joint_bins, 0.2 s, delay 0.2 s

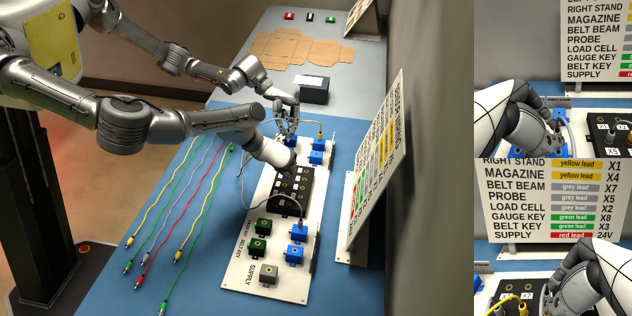R joints 75 29 -81 69 -138 45 -73, 774 28 104, 18 49 -85, 94 -34 0, 5, tips 15 31 135, 18 56 135, 7 48 71, -11 45 63. L joints 30 37 -32 97 25 -56 74, 743 227 105, 21 -48 -85, -94 -34 -4, 1, tips 16 -38 134, 17 -63 136, 7 -47 72, -11 -45 63. Torso joints 820. Base. Camera 908 -1108 926, -20 80 -57, 97 24 1

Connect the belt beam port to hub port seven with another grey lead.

128 126 127 118 145 125 114 0 128 128 128 128 128 128 128 128 128 128 128 128 129 129 124 126 129 129 130 0 128 128 128 128 128 128 128 128 128 128 128 128 128 128 128 128
